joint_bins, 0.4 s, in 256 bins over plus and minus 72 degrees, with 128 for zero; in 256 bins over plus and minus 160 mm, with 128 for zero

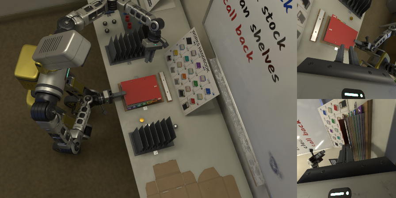R joints 20 20 -89 99 -72 -60 10, 369 59 62, 91 42 -4, -4 -2 -100, 0. L joints 78 54 -72 86 115 -84 -22, 480 204 246, -7 -58 -81, -78 -48 41, 15. Torso joints 397. Base. Camera 501 -643 1916, 1 35 -94, 99 15 6

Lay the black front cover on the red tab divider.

128 128 128 128 128 128 128 0 130 140 139 115 139 116 92 35 128 128 128 128
